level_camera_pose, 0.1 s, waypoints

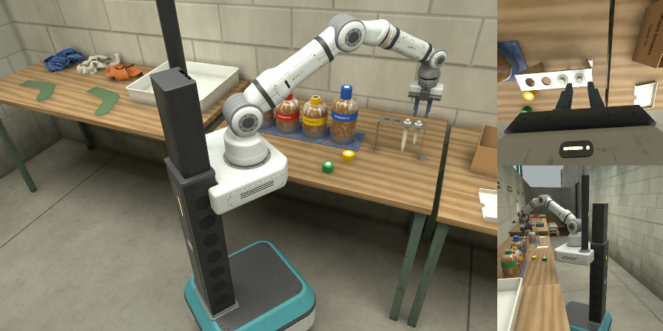R 598 766 1291, 1 100 0, 90 0 -44, 28. Base. Camera 966, -5 60 80, 100 8 0
R650692573501600500590500456028 B500500500

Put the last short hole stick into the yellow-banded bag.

R650693573501600500590499456025
